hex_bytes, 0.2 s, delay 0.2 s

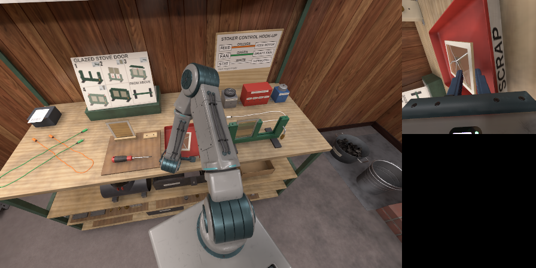R -123 741 516, 1 64 77, -1 77 -64, 24. Base. Head -28 50. Camera 777, 0 77 64, 100 0 0

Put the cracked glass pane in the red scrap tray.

80180674D800800800C87800800800800800
